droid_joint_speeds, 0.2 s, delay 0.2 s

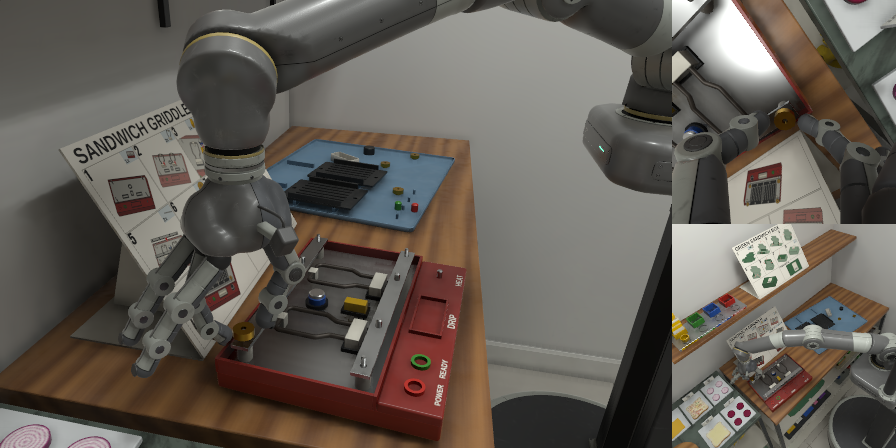R joints -46 68 -9 42 -15 83 -32, 611 518 947, 0 1 -100, 67 74 0, 31, tips 0 -28 176, 30 120 160, 0 26 178, -30 118 163. Torso joints 830. Base. Camera 403 980 1301, 20 -89 -42, -97 -23 3

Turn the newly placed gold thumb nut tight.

[0.07, 0.00, 0.19, -0.01, -0.20, 0.01, -1.85, 0.79, 0.000, 0.000, 0.000, 0.000, 0.000, 0.000, 0.000, 0.000, 0.000, 0.000, 0.000, 0.000, 0.000, 0.000, 0.000, 0.00]
